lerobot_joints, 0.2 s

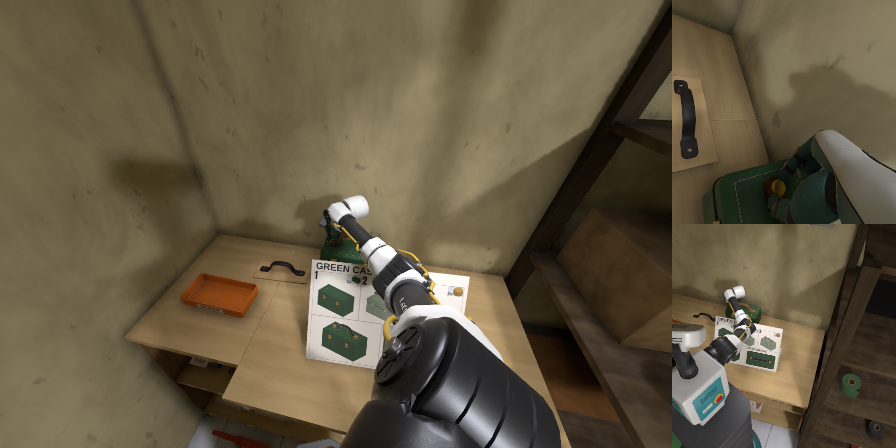R joints 25 49 57 45 -54 -3, 475 -663 946, 0 0 -100, 93 -38 0, 8, tips 15 31 124, 15 63 125, 7 44 63, -10 41 57, -22 41 52. Torso joints 451. Base. Head -54 37. Camera 42 -78 1568, 46 -65 -60, -81 -58 0
{"j1.pos": 25.2, "j2.pos": 49.1, "j3.pos": 56.5, "j4.pos": 45.1, "j5.pos": -54.4, "j6.pos": -3.1, "grip.pos": 8, "thumb_x.pos": 15.2, "thumb_y.pos": 31.1, "thumb_z.pos": 124.2, "index_x.pos": 15.3, "index_y.pos": 63.4, "index_z.pos": 125.4, "middle_x.pos": 7.0, "middle_y.pos": 44.1, "middle_z.pos": 63.3, "ring_x.pos": -10.0, "ring_y.pos": 41.2, "ring_z.pos": 56.8, "little_x.pos": -22.0, "little_y.pos": 40.6, "little_z.pos": 51.7, "t1.pos": 451.4, "forward.pos": 0.0, "left.pos": 0.0, "turn_left.pos": 0.0, "pan.pos": -54.5, "tilt.pos": 36.7}

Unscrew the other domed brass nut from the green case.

{"j1.pos": 23.6, "j2.pos": 46.1, "j3.pos": 59.9, "j4.pos": 28.5, "j5.pos": -56.4, "j6.pos": 21.8, "grip.pos": 12, "thumb_x.pos": 15.2, "thumb_y.pos": 28.1, "thumb_z.pos": 124.1, "index_x.pos": 15.3, "index_y.pos": 66.2, "index_z.pos": 125.3, "middle_x.pos": 6.9, "middle_y.pos": 43.8, "middle_z.pos": 63.6, "ring_x.pos": -10.1, "ring_y.pos": 41.2, "ring_z.pos": 57.2, "little_x.pos": -21.8, "little_y.pos": 40.4, "little_z.pos": 52.1, "t1.pos": 451.3, "forward.pos": 0.1, "left.pos": 0.0, "turn_left.pos": 0.0, "pan.pos": -54.5, "tilt.pos": 36.7}
